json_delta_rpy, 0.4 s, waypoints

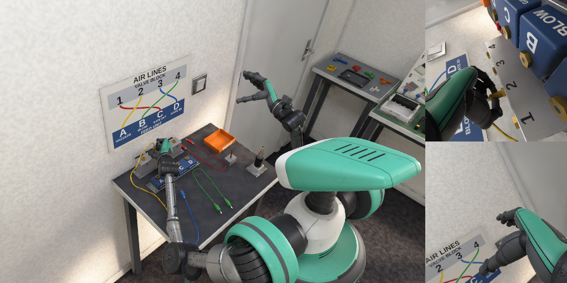R 509 -145 452, 81 55 -19, 57 -70 43, 96, tips 15 -12 123, 21 106 124, 4 106 125, -13 107 122, -28 104 102. L 719 108 95, 90 28 -34, -30 95 0, 1, tips 16 -36 105, 18 -57 107, 6 -46 62, -10 -43 56, -22 -42 50. Base. Camera -148 600 1076, 53 -51 -68, -61 -78 11

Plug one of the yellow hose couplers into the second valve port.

{"right": {"position": {"x": 2.3, "y": 1.0, "z": -0.6}, "rotation": {"roll": -0.1, "pitch": 0.1, "yaw": 0.0}}, "left": {"position": {"x": 0.0, "y": 0.0, "z": 2.0}, "rotation": {"roll": -0.3, "pitch": 0.8, "yaw": 0.6}, "grip": 0.00, "thumb": {"thumb_x": 5.1, "thumb_y": -19.7, "thumb_z": -11.9}, "index": {"index_x": 4.4, "index_y": 19.2, "index_z": -13.6}, "middle": {"middle_x": 0.0, "middle_y": 0.0, "middle_z": 0.1}, "ring": {"ring_x": 0.4, "ring_y": 0.4, "ring_z": -0.5}, "little": {"little_x": -0.4, "little_y": -0.7, "little_z": -0.8}}}
